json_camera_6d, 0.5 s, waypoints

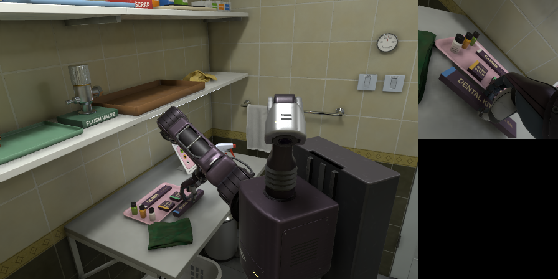R -85 255 1209, 5 93 37, -87 -15 47, 24, tips 13 21 104, 20 58 106, 5 58 105, -8 34 53, -17 33 48. Base. Camera 1564, -4 -93 -37
{"arm": {"position": [-0.085, 0.255, 1.209], "rotation": [-0.489, 0.345, -0.801, -0.871, -0.145, 0.469], "gripper": 0.024, "thumb": [0.013, 0.021, 0.104], "index": [0.020, 0.058, 0.106], "middle": [0.005, 0.058, 0.105], "ring": [-0.008, 0.034, 0.053], "little": [-0.017, 0.033, 0.048]}, "base": [0.000, 0.000, 0.000]}

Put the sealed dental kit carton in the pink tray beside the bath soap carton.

{"arm": {"position": [-0.174, 0.231, 1.243], "rotation": [-0.491, 0.344, -0.801, -0.870, -0.146, 0.470], "gripper": 0.009, "thumb": [0.013, 0.030, 0.102], "index": [0.019, 0.053, 0.104], "middle": [0.005, 0.053, 0.104], "ring": [-0.008, 0.034, 0.049], "little": [-0.017, 0.033, 0.045]}, "base": [0.000, 0.000, 0.000]}
